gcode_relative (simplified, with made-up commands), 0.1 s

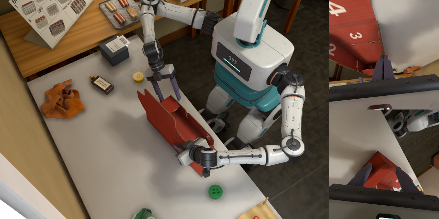R 405 -120 83, 1 49 -87, -58 71 40, 80. L 536 91 76, -1 -72 -70, 100 -1 -1, 2. Base. Camera 959 613 1388, -32 -45 -84, -78 62 -3

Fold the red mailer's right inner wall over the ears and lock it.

T1 G91 G1 X5.2 Y2.3 Z0.1 A-1.3 B1.8 C-3.2 S79.9
T2 G91 G1 X0.0 Y0.0 Z0.0 A0.0 B0.0 C0.0 S0.0
